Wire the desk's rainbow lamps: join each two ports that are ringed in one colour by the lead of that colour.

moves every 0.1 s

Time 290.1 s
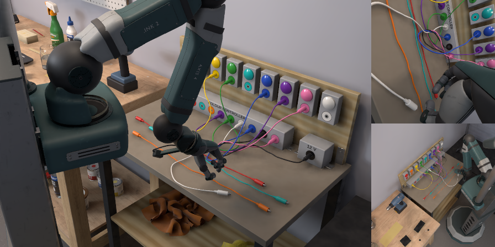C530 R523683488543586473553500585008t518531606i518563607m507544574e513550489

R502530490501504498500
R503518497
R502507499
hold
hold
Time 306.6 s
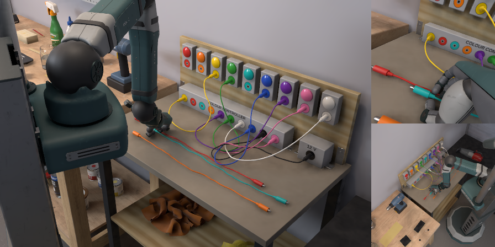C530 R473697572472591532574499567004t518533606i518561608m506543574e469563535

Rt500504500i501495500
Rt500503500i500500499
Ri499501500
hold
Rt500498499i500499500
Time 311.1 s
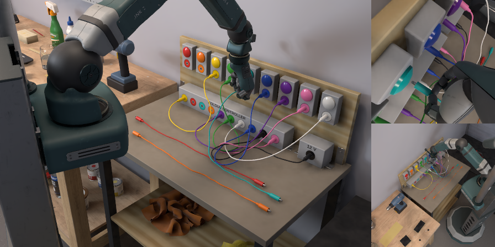C530 R542657573468579552549561438000t518542606i518558607m506546563e493542511

hold
R500500500
hold
R500500500
hold
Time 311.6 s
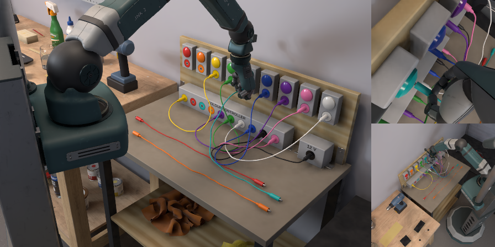C530 R543657574468579552550561438000t518542606i518558607m506546563e494544511

hold
R500500500502500498500
R501500501503499497500
R501500501503499497500
R501500502503499497500
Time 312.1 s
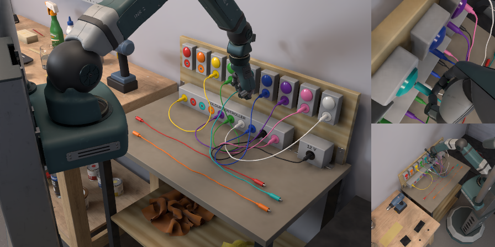C530 R543657574470578555553561441000t518542606i518558607m506546563e493543511

R502500502503499497500
R502500502
R503500503500500500500
R504500504
hold
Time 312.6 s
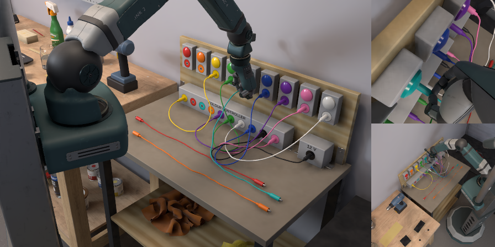C530 R544657576471578556554561442000t517542606i518558607m506546563e494543511

hold
hold
R503500502
R504500503
R505499504
R505499505
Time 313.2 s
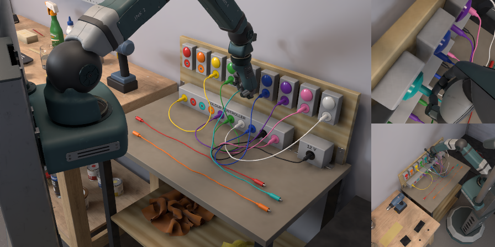C530 R545657576471578556554561442000t516543605i518558607m506546563e494544511

R505500505
R505500506
R506499507
R506499507
R507498508
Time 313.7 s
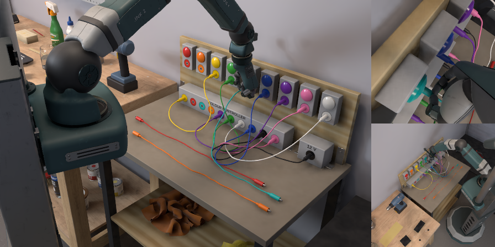C530 R546657577471578556554561442000t516543605i518558607m506546563e494545512

R506500507
hold
hold
R503499503
R501499501
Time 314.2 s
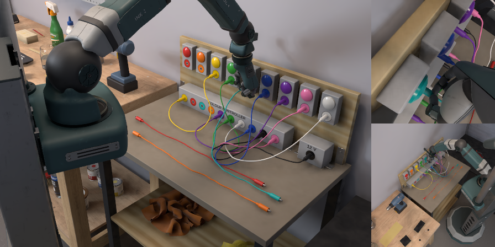C530 R546657577471578556553561442000t516543605i518558607m506546563e494546512

R499500499
R498500498
hold
Rt501505497i501494498
hold
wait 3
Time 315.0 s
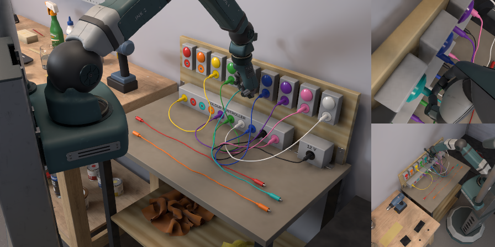C530 R546657577471578556554561442000t517542606i518558607m506546563e494544511

Rt501502498i501497498m500499503
Rt501494501i500502500m500499506
Rt500490502i499505501m500499509
Rt500489502i499505501m500500506
Rt500493500
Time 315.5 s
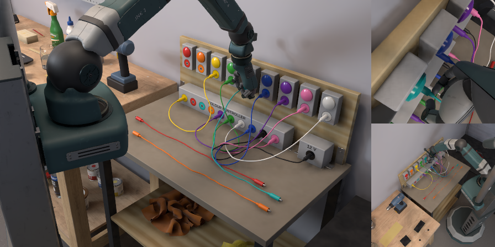C530 R546657577471578556554561442007t518532607i518563608m506544571e494544511

Rt500498499m500500502
Rt500500499m500500502
hold
Rm500500502
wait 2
R500489493
R499477484
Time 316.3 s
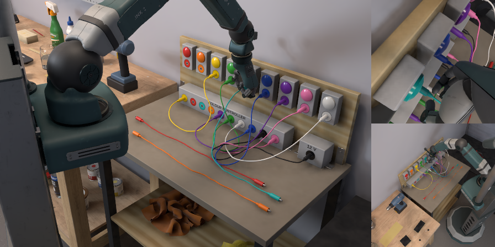C530 R546654575471578556554561442007t518531606i518563608m506544574e494543511

R496468471500497498500
R493470461501492497500
R496486454501484493500
R501506452500477490500
R504518451499473488500
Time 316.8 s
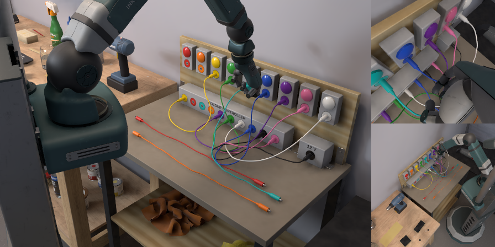C530 R544648554467581549573555459007t518531606i518563608m506544574e490528498

R505520451498472487500
R504519450497472485500
R504519449496473485500
R504519450494474484500
R504519450492474484500
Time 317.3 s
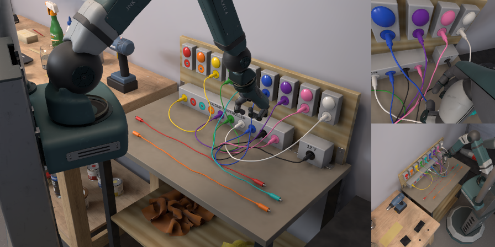C530 R546658528472592527595530498007t518531606i518563608m506544574e495526489

R503519450490474484500
R502519450489475483500
R502519450487476483500
R502520450486477483500
R502520451484477483500
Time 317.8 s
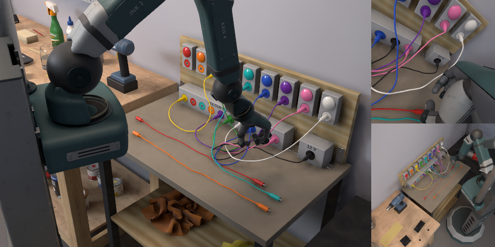C530 R548668502495600499593505536007t518531606i518563608m506544574e502529481

R501520450482478483500
R502520450480479484500
R502522451479480484500
R502527457481484486500
R502532464484488489500
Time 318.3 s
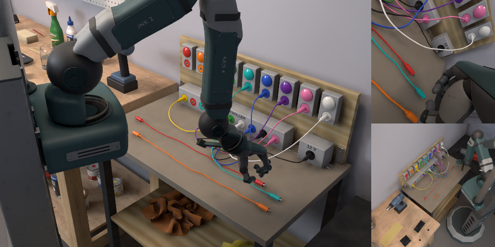C530 R550680478527592470577499564007t518531606i518563608m506544574e513540473

R504534477490494494500
R504531488
R502519496499500499500
hold
hold
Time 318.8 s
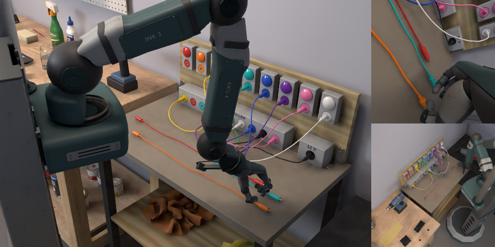C530 R552690474531588465574500567007t518531606i518563608m506544574e521554471

hold
R501506500
R501513500
R500517500
R500516500
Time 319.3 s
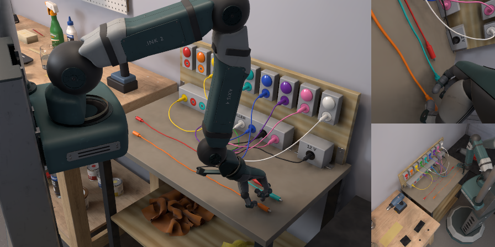C530 R552695473531588465574500567007t518531606i518563608m506544574e522558471

R500510500
hold
hold
Rt500505500i500495500
hold
hold
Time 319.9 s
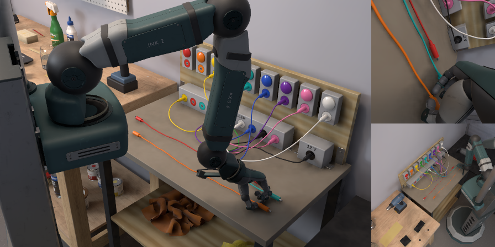C530 R552696474531588465574500567002t517534606i518560607m506544574e523560471

Ri500496500
Ri500496501
Rt500501500i500496501
Rt500497500i500496500
Rt500500499i500499500
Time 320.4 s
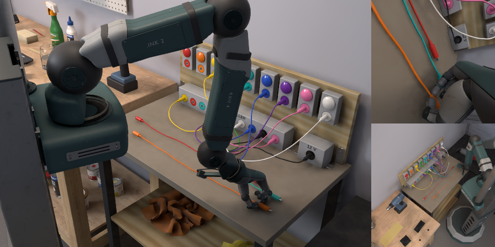C530 R552696474532588465574500567000t517535606i519556608m506544574e523560471

Rt501504498i501496498m500500498
Rt501509496i501493496m500500497
R499500499t501509496i502492496m500500497
R498493498t501509496i502491496m500500497
R497486497m500500497
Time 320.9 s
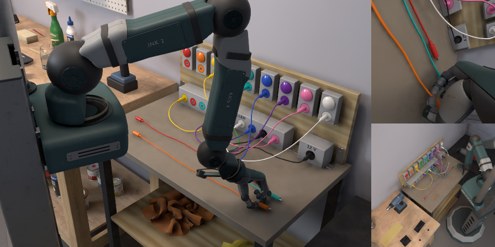C530 R552696473531588465574500567000t518538605i520554607m506544571e522559471

R497481497i500493496m500500497
R497482497t500505498i499496497m500500497
R499488498500500500500t500504499i499496498m500500497
R500495499m500500497
Rm500500497
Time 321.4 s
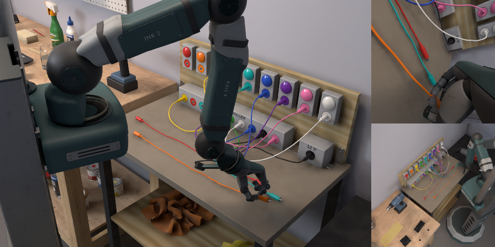C530 R551689472531588465575500567000t517538606i519554608m506544566e520552470

Rt501504498m500500497
R500498501499499501500
R502485507495494502500
R504470514491487504500
R501460523487481506500t501505498i501495497m500501500
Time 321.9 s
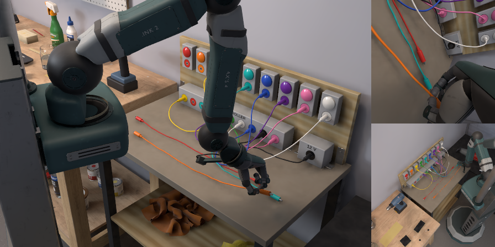C530 R552683475532587462568507573000t517537606i519554608m506544563e516545472

R494458531487477507500t501504498
R481468541489477506500t501505498
R468481547493478506500i501494497
R459492550496481506500t501507497i501493496
R456497551497482505500t501508496i501492495
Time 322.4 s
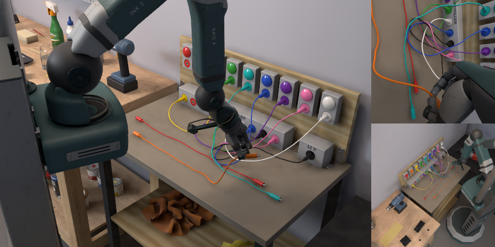C530 R541669495539584461535526590000t517538606i519554608m506545563e501529483

R455499551498483505500t501509496i502491495
R454499551498483505500t501510495i502490494
R455499552498483505500
R457500554498483505500t502509495
R460502556497483505500
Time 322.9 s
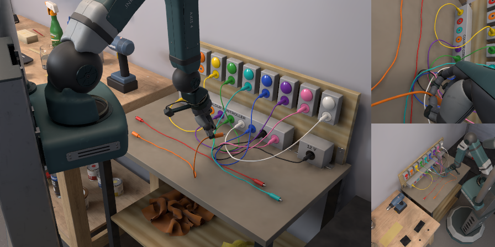C530 R519668520543585470503532595000t516539605i522553608m506545563e488526498

R463503559496483505500
R466505561496483504500
R469506563495483504500
R474508564494484503500
R478509565494484502500
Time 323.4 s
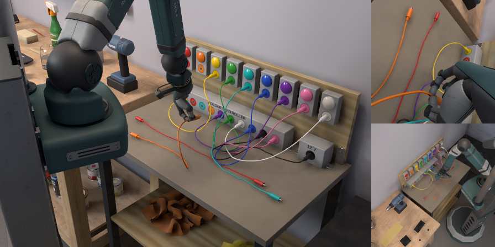C530 R504670550545586475473540588000t517539605i522553608m506545563e476530513

R480509566494484502500
R483510565494485501500
R492513560494486501500
R502517552495489500500
R516521536497493499500
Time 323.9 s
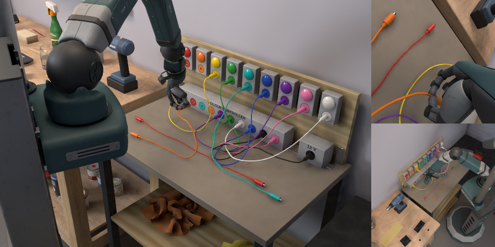C530 R499677581549584477452548573000t517539605i522553608m506545563e471545527

R526523521499496499500
R531522510500499498500
R531520507
R527519507
R521517508500500499500
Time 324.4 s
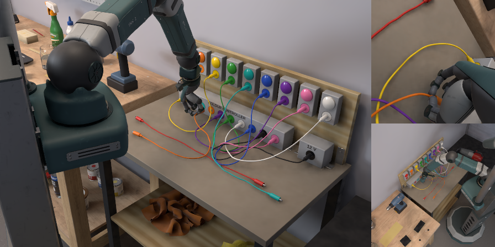C530 R513688588552582477451551571000t517539605i522553608m506545563e478561531

R512511506
R504504502t502507496i499492495
Rt502506497i499493496
Rt502503499i498496498m500500499
hold
